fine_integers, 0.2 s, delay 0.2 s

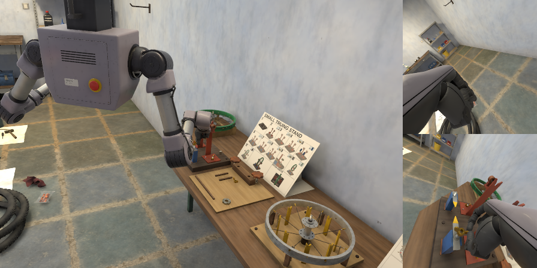R 427 -313 134, 4 7 -100, 99 14 5, 0, tips 15 39 108, 21 52 109, 5 45 62, -12 43 56, -28 40 51. L 440 420 282, 0 0 -100, -93 -37 0, 0, tips 21 -44 81, 20 -47 125, 5 -44 74, -11 -40 66, -27 -38 60. Base. Camera -997 -592 871, 89 17 -42, 21 -98 6
42701,-31276,13373,-20459,-23610,-1247,0,1462,3918,10809,2127,5169,10927,500,4494,6242,-1180,4318,5575,-2779,4037,5100,43985,41971,28224,-26011,17594,-67,0,2084,-4389,8059,2041,-4728,12458,500,-4386,7411,-1128,-3988,6612,-2706,-3773,6000,0,0,0

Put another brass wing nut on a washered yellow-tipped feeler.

42674,-31293,12865,-20458,-23604,-1246,0,1677,4682,10443,2128,4374,10412,500,4496,6233,-1172,4327,5578,-2760,4048,5102,43977,41984,28225,-26011,17594,-64,0,2081,-4398,8065,2014,-4789,12505,500,-4339,7454,-1112,-3990,6603,-2681,-3703,6038,3,6,0
